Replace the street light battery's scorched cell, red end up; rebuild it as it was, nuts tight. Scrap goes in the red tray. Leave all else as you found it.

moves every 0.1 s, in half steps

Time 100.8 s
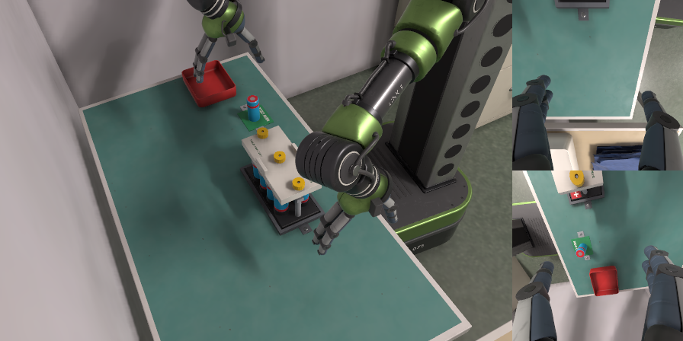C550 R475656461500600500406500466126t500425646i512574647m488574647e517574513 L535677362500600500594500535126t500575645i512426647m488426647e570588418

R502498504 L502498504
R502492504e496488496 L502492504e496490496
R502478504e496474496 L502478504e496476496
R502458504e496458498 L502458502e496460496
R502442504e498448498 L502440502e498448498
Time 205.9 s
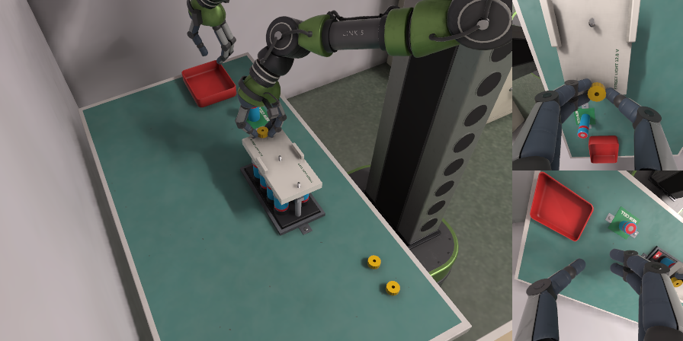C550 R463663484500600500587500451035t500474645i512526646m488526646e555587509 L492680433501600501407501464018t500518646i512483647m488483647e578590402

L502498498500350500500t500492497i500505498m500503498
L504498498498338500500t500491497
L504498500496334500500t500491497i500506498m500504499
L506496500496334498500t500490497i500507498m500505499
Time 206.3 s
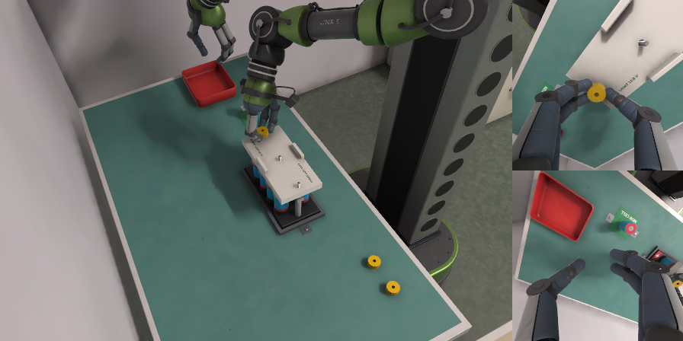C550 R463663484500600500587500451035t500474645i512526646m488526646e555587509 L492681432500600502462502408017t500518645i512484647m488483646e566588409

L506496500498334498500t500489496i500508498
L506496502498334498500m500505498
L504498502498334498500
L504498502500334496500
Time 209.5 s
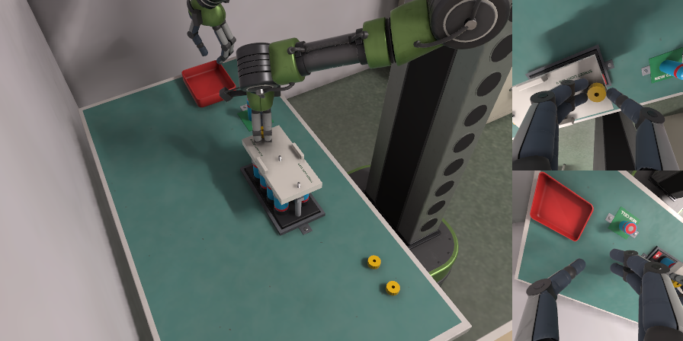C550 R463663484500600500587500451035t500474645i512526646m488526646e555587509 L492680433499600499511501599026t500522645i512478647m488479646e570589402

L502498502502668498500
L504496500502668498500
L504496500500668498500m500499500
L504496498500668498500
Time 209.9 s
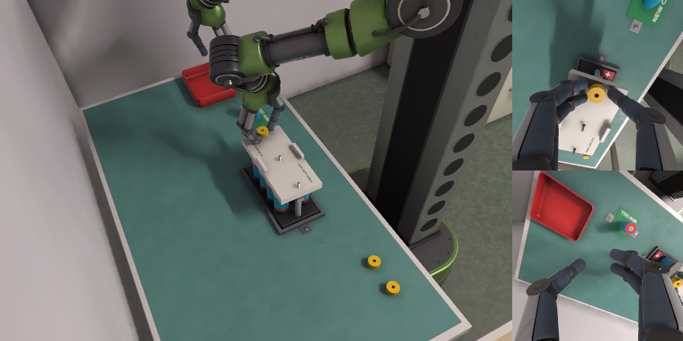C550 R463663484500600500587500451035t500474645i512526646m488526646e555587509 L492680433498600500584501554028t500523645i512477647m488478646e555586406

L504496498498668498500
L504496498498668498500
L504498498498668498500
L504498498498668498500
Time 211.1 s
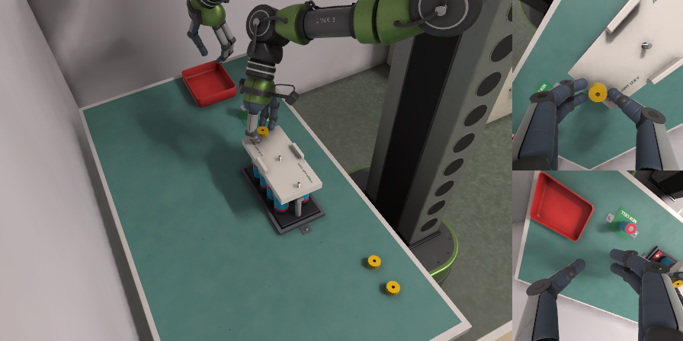C550 R463663484500600500587500451035t500474645i512526646m488526646e555587509 L492680433501600501447502415028t500523645i512477647m488478646e567589409

L502498498500666502500
L500498500500652504500
L500496500500630506500
L498496500502588506500
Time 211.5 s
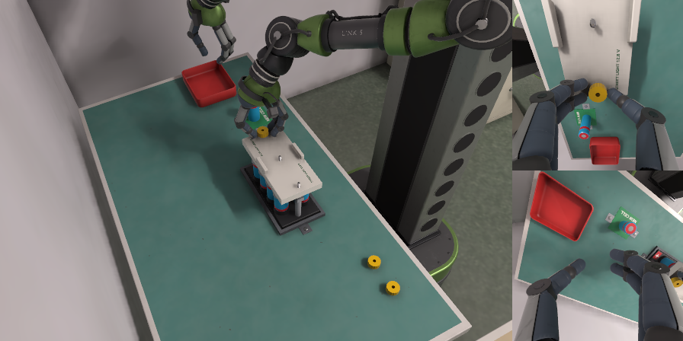C550 R463663484500600500587500451035t500474645i512526646m488526646e555587509 L492680433501600500402501478028t500523645i512477647m488478646e578590402

hold
hold
hold
L502500500500502500500
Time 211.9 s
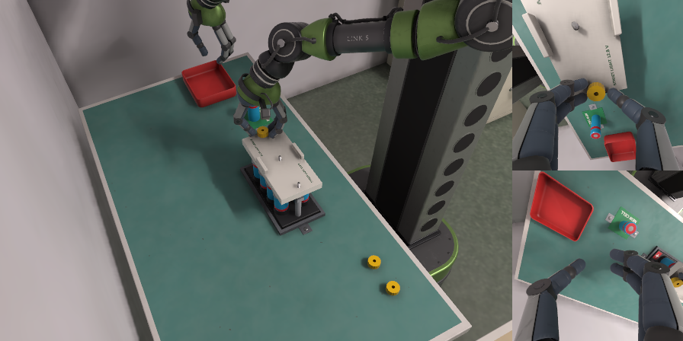C550 R463663484500600500587500451035t500474645i512526646m488526646e555587509 L491680433500600500400500492028t500523645i512477647m488478646e581590400

hold
hold
L502500500500498500500t500496500i500505499m500503500
L502500500500496500500t500495500i500506499m500504500
L502500500500490500500t500495500m500504500
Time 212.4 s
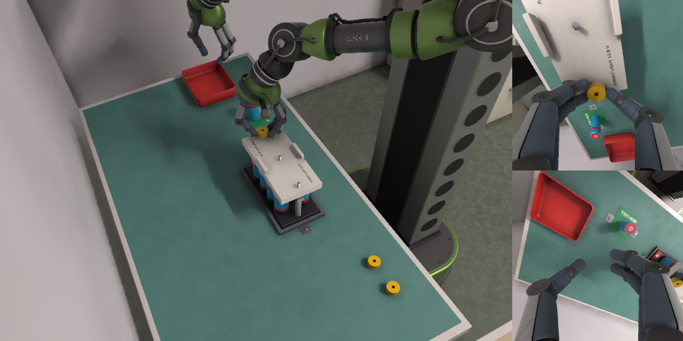C550 R463663484500600500587500451035t500474645i512526646m488526646e555587509 L492680433500600500400500491022t500519645i512481646m488480646e581590400

L502498500500482500500t500495500i500505500m500504500
L502498500500464500500t500501500i500499500m500504500
L502498500500440500500t500498499i500501500m500501500
L502500498500404500500t500493497i500504498m500503499
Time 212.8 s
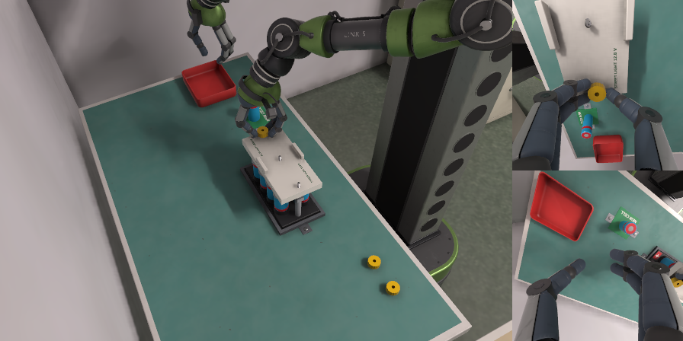C550 R463663484500600500587500451035t500474645i512526646m488526646e555587509 L492680433500600501404501471020t500519646i512482647m488483646e579590401

L502500498500372500500t500491497i500506498m500504498
L502498498498350500500t500494498i500503499m500502499
L504498498498338500500t500494498i500503499
L504498498496336500500t500493498i500504499m500503499
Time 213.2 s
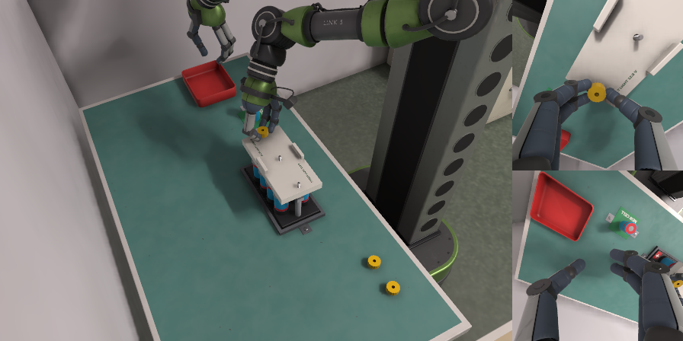C550 R463663484500600500587500451035t500474645i512526646m488526646e555587509 L492680433500600502452502412018t500518645i512483646m488483646e570589407

L506498500498334500500t500492498
L506496500498334498500t500491497i500505499m500504499
L506496500498334498500t500490496i500506498m500505498
L506496502498334496500t500489496
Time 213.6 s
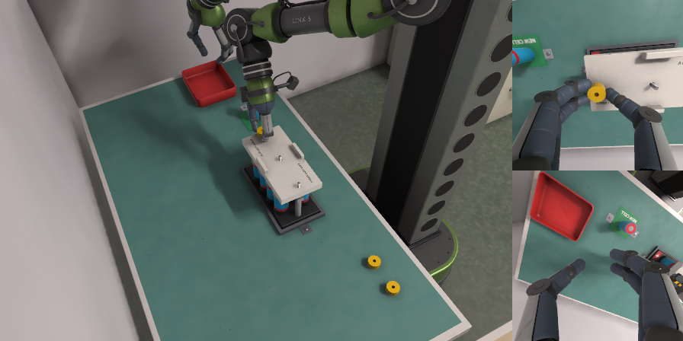C550 R463663484500600500587500451035t500474645i512526646m488526646e555587509 L492680432499600501527501404017t500518645i512483646m488484646e556586413

L506498502500334496500i500507498
L504496504500334498500
L504496504500334498500
L504496504500334498500
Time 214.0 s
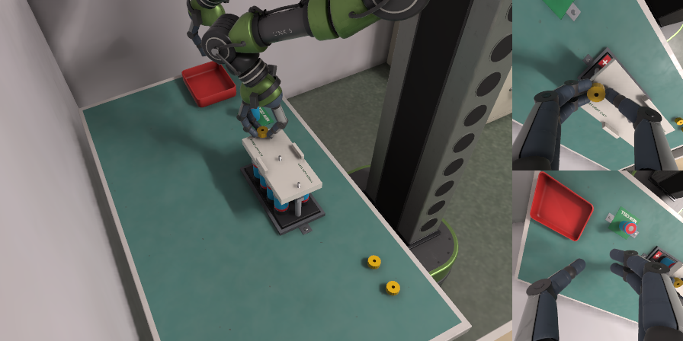C550 R463663484500600500587500451035t500474645i512526646m488526646e555587509 L492680432499600500591501460017t500517645i512483646m488483646e548583413

L502498504502334498500
L502498504502334498500t500491497i500506498
L500498504502334500500t500493498m500505499
L500498504502334500500i500505498m500504499
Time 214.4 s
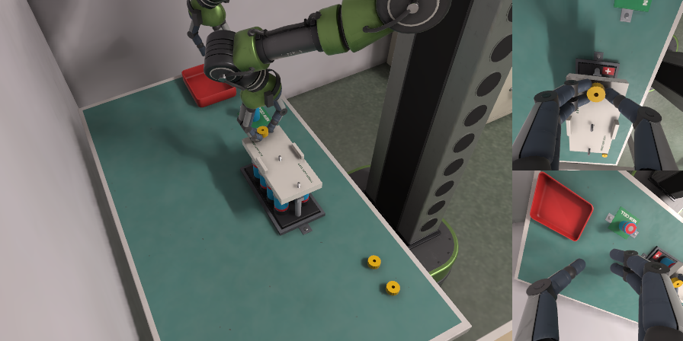C550 R463663484500600500587500451035t500474645i512526646m488526646e555587509 L492680433499600499584501555017t500518645i512483646m488483646e552585407

L500498504502334500500t500492497i500506498m500505499
L500498502502332500500t500491497i500507498m500506498
L500498502502334500500t500490497
L500498500502334500500
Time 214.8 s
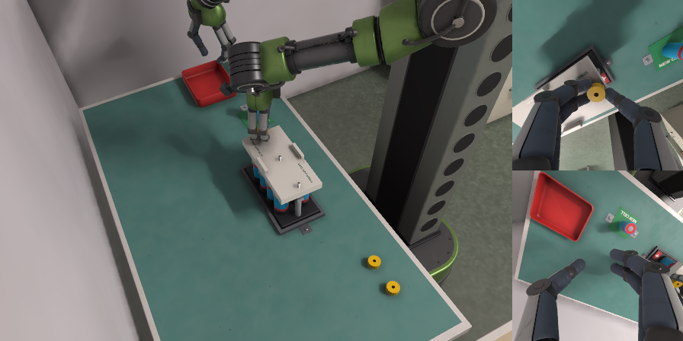C550 R463663484500600500587500451035t500474645i512526646m488526646e555587509 L492680433500600499511501599017t500517645i512483646m488483646e566589403

L500498500502338500500
L500498500502352502500t500491497
L500498500502372502500t500490496
L500498500502412504500
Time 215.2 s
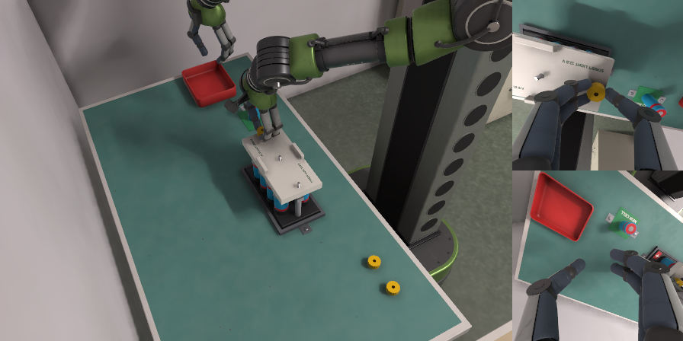C550 R463663484500600500587500451035t500474645i512526646m488526646e555587509 L492680433501600500438501578017t500517645i512483646m488483646e578590401

hold
Li500508497
Lt500494498i500506498m500504499
hold
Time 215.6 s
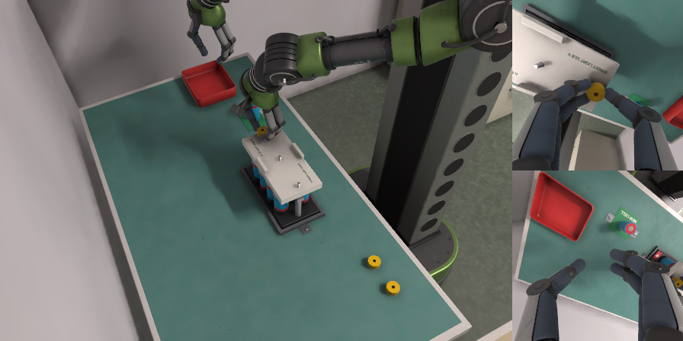C550 R463663484500600500587500451035t500474645i512526646m488526646e555587509 L492680433500600500427500569017t500517645i512483646m488483646e581590400

hold
L502498500500524500500t500495498i500504498m500503499
L502498500500552500500t500498500i500501500m500501500
L504498500500594500500t500501500i500499500m500499500
L504498500500626500500t500502500i500498500m500498500
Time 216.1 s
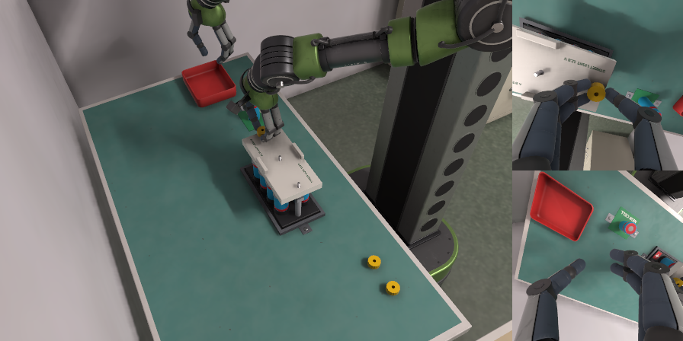C550 R463663484500600500587500451035t500474645i512526646m488526646e555587509 L492680433500600500443501582019t500519646i512482647m488483646e579590401

L504498502502650500500t500503499i500497500m500496500
L502498502502662500500i500497500
L502498502504668500500m500498500
L502496502502668500500t500502500i500498500m500499500
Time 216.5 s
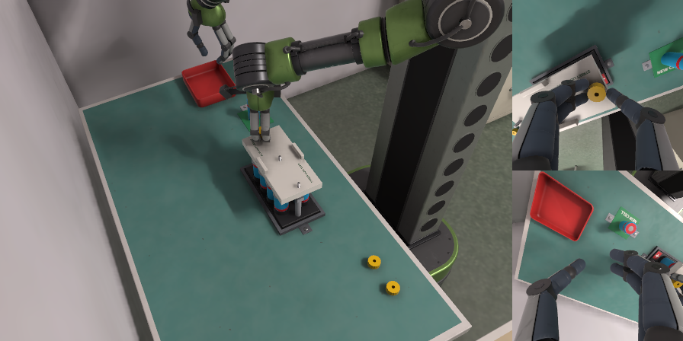C550 R463663484500600500587500451035t500474645i512526646m488526646e555587509 L492680433499600499521501598025t500521645i512479647m488479646e566589403

L504496500502668498500m500499500
L504496500500668498500
L504498498500668498500
L504498498498670498500m500499500
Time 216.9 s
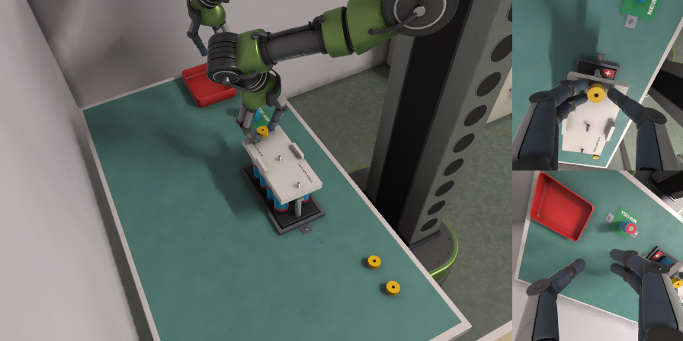C550 R463663484500600500587500451035t500474645i512526646m488526646e555587509 L492680433498600500590501544027t500523645i512478647m488479646e552585407

L504498498498670498500
L502496498498668498500
L502496498498668498500
L502496498498668498500
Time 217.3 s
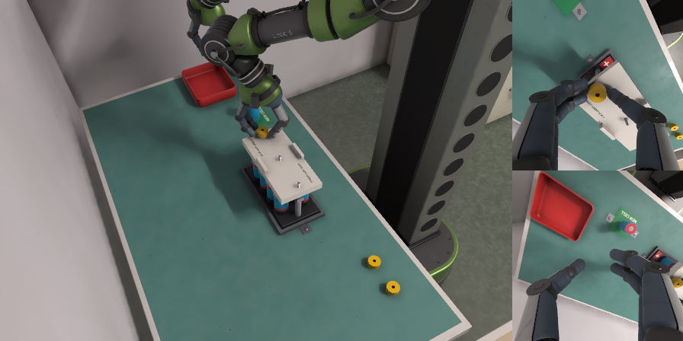C550 R463663484500600500587500451035t500474645i512526646m488526646e555587509 L492680433499600501595502467028t500523645i512478647m488478646e548583413

L504498498498668498500
L502498498498668500500t500501501
L502498498498668500500
L502498498498668502500
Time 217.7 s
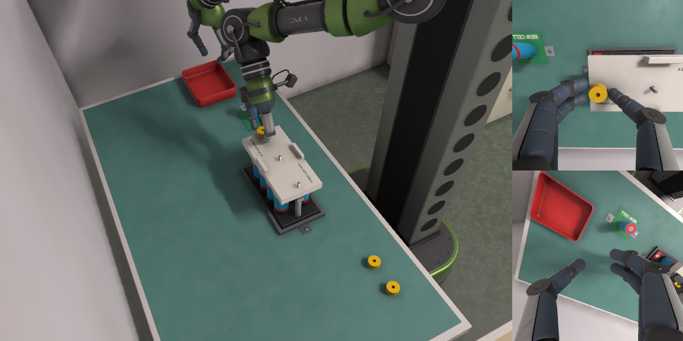C550 R463663484500600500587500451035t500474645i512526646m488526646e555587509 L492680433500600502523502403029t500524646i512478647m488478646e557586413

L502498498498668502500
L500498498498668502500
L500498498498670502500
L500498500500666502500
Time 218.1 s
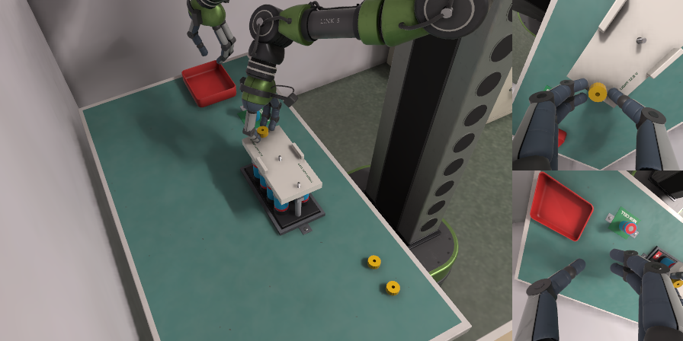C550 R463663484500600500587500451035t500474645i512526646m488526646e555587509 L492680433501600501438502421029t500524646i512478647m488478646e570589407

L502498500500652504500
L500498500502630504500
L498498500502588506500
L498498500502550504500
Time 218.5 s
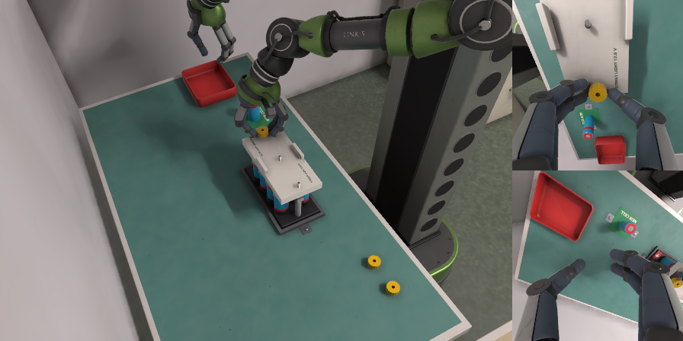C550 R463663484500600500587500451035t500474645i512526646m488526646e555587509 L492680433502600500402502478029t500524646i512478647m488478646e580590401

hold
hold
hold
hold
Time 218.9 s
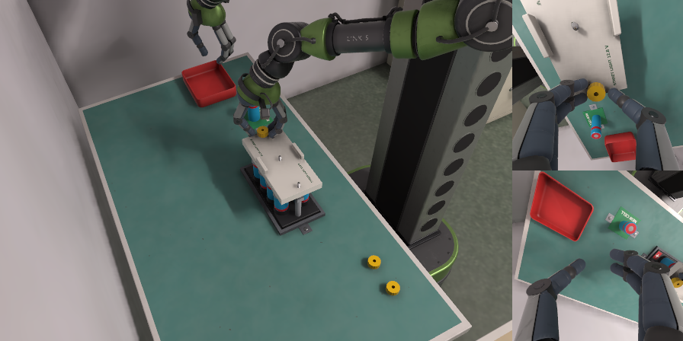C550 R463663484500600500587500451035t500474645i512526646m488526646e555587509 L491680433500600500400500493029t500524646i512478647m488478646e581590400

L502498500500498500500t500495500i500504500m500503500
L502498500500494500500t500494500i500505500m500504500
L502498500500490500500t500494500i500505500
L502498500500482500500t500495500i500505500m500504500
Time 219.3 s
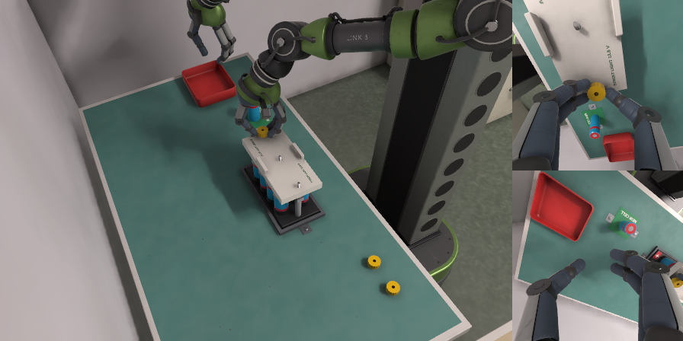C550 R463663484500600500587500451035t500474645i512526646m488526646e555587509 L492680433500600500400500490021t500519646i512482647m488481646e581590400

L502500500500464500500t500499500i500501500m500504501
L502500500500440500500t500497499i500502499m500501500
L504500498500404500500t500493497i500504498m500503499
L502500498498372500500t500489496i500507498m500505498
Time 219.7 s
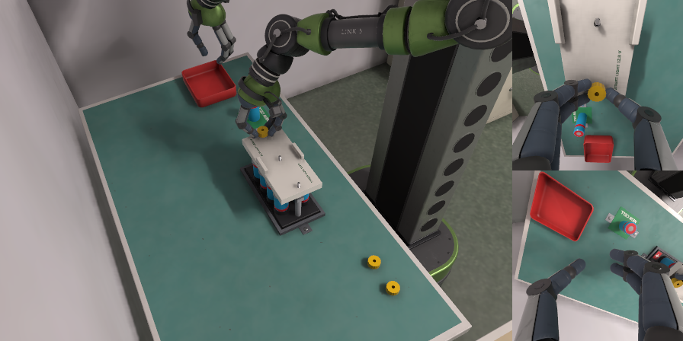C550 R463663484500600500587500451035t500474645i512526646m488526646e555587509 L492680433501600501410501457018t500518646i512483646m488483646e578590402

L504500498498350500500t500488495i500507498m500506498
L504498498498338500500t500488495
L504498500498334500500i500507498m500505498
L506498500498334500500t500489496
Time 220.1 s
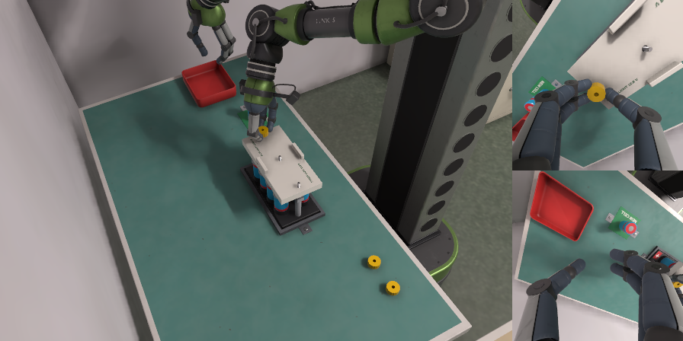C550 R463663484500600500587500451035t500474645i512526646m488526646e555587509 L492680432500600502462502408017t500517645i512483646m488484646e567589408

L506496500496334498500
L506496502498334498500
L506496502498334496500
L504498504500334496500
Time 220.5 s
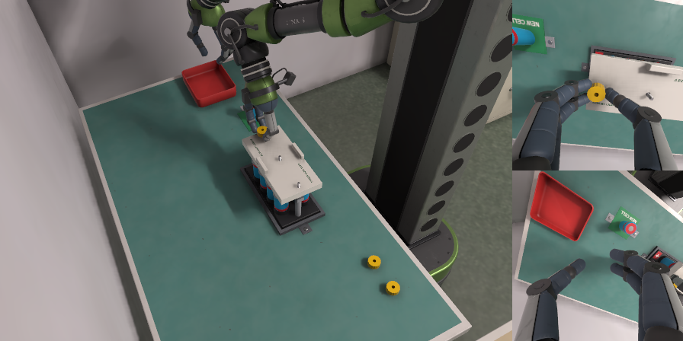C550 R463663484500600500587500451035t500474645i512526646m488526646e555587509 L492680432498600500557501418017t500517645i512483646m488483646e554585414

L504498504500334496500
L504498504500334498500
L504496504502334498500
L502496504502332498500
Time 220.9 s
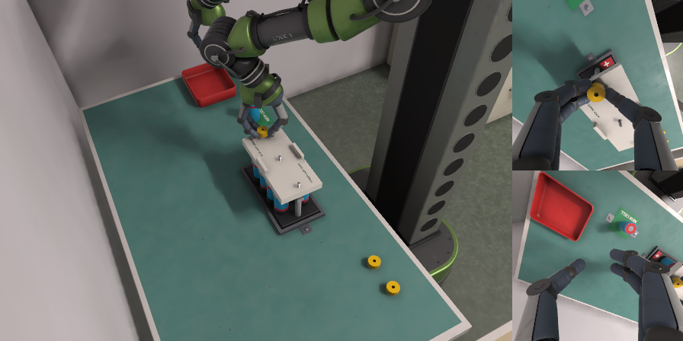C550 R463663484500600500587500451035t500474645i512526646m488526646e555587509 L492680433499600499600501491017t500517645i512483646m488483646e548583412

L502498504502332498500
L500498504502334498500t500493498i500505499m500504499
L500498504502334500500t500492497i500505498
L500498504502334500500t500491497i500506498m500505498
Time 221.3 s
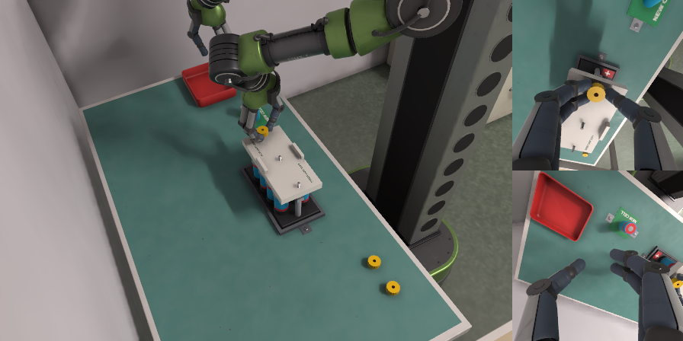C550 R463663484500600500587500451035t500474645i512526646m488526646e555587509 L492680433499600499570501572017t500517645i512483646m488483646e555586406

L500498502502334500500t500490497i500507498m500506498
L500498502502334500500t500489496
L500496500502334500500i500508497
L500496500502338502500
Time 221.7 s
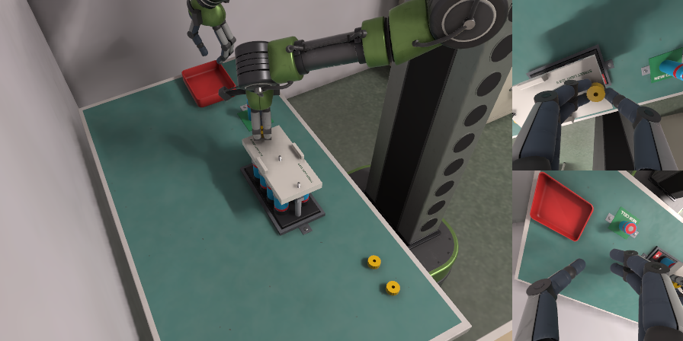C550 R463663484500600500587500451035t500474645i512526646m488526646e555587509 L492680433501600498488502599017t500517645i512483646m488483646e570589402

L500494500502352502500
L500494500502372504500
L500494500502412504500
hold
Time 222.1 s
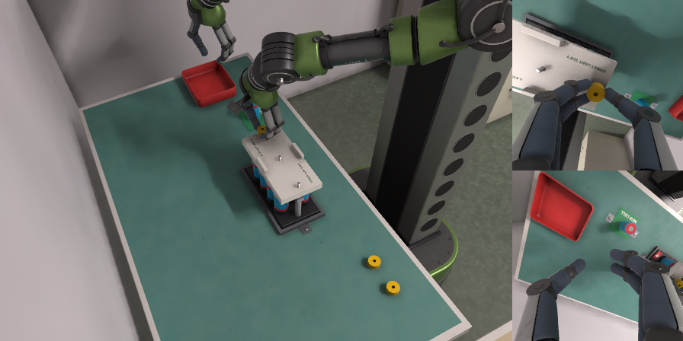C550 R463663484500600500587500451035t500474645i512526646m488526646e555587509 L492679433501600499433501575017t500517645i512483646m488483646e580590400

Lt500492498i500507498
L502498502t500494498i500506498m500504498
hold
Lt500493498
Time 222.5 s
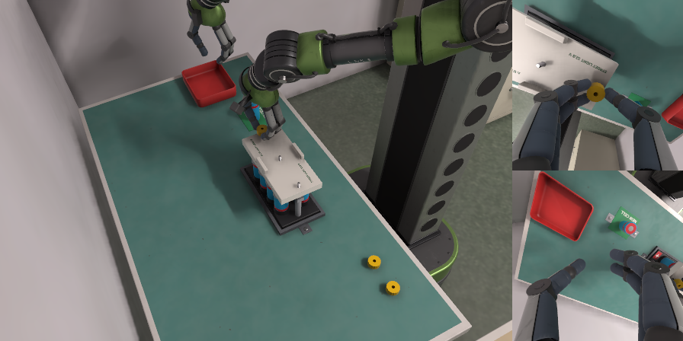C550 R463663484500600500587500451035t500474645i512526646m488526646e555587509 L492679433500600500427500569017t500517645i512483646m488483646e581590400

hold
L502496500
L502482498
L504468496500502500500
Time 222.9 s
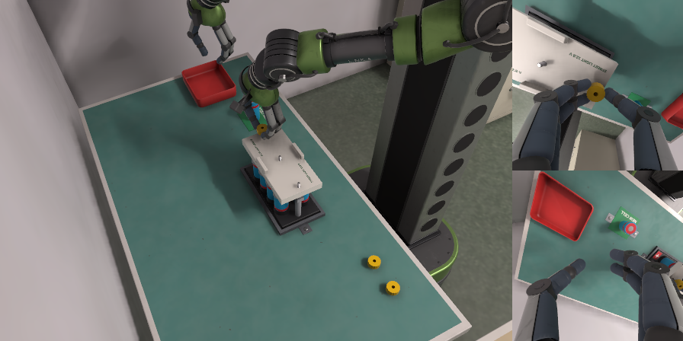C550 R463663484500600500587500451035t500474645i512526646m488526646e555587509 L492678433500600500427500569017t500517645i512483646m488483646e582590400

L514464486500512500500
L528468470500528500500
L551480447500552498500
L569490423500574500500
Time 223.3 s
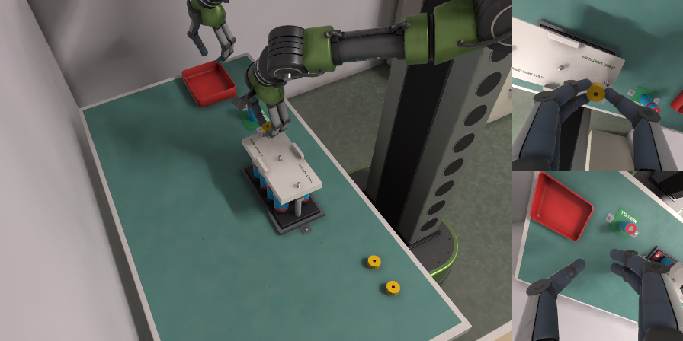C550 R463663484500600500587500451035t500474645i512526646m488526646e555587509 L496673428500600500439501580017t500517645i512483646m488483646e586590399

L592496401500598500500
L606498386502616500500
L616498376502628500500t500492497i500508498m500506499
L620498370502634500500t500491496i500509497m500506498
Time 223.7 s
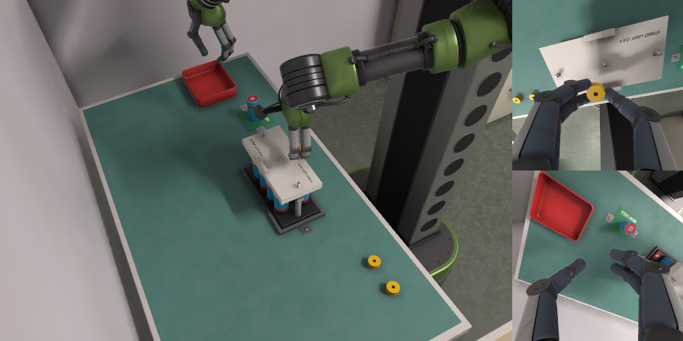C550 R463663484500600500587500451035t500474645i512526646m488526646e555587509 L512673410499600499495501600017t500517645i512483646m488483646e594589401

L622498368502636500500t500490496m500507498
L624500368500636498500
L622510374494636502500t500491497
L614528382490638504500
